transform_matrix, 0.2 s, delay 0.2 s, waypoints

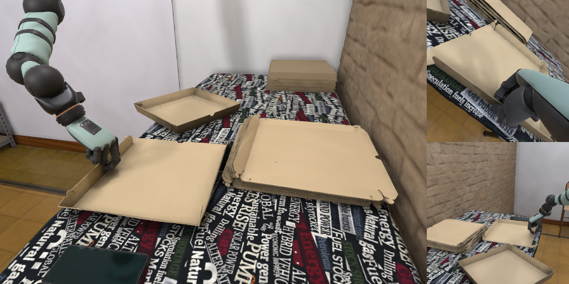R 274 -271 20, -14 -1 -99, 99 7 -14, 0, tips 16 45 119, 21 58 124, 5 58 123, -12 43 56, -28 40 51. Base. Camera 707 -755 392, -24 85 -48, 97 25 -3
matrix: -0.068 0.987 -0.144 0.274 0.998 0.067 -0.009 -0.271 0.001 -0.145 -0.989 0.020; gripper: 0.000; thumb: 0.016 0.045 0.119; index: 0.021 0.058 0.124; middle: 0.005 0.058 0.123; ring: -0.012 0.043 0.056; little: -0.028 0.040 0.051
base: 0.000 0.000 0.000

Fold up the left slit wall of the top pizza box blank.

matrix: -0.063 0.989 -0.137 0.272 0.998 0.063 -0.007 -0.271 0.001 -0.137 -0.991 0.017; thumb: 0.020 0.069 0.106; index: 0.020 0.042 0.117; middle: 0.005 0.043 0.116; ring: -0.012 0.043 0.055
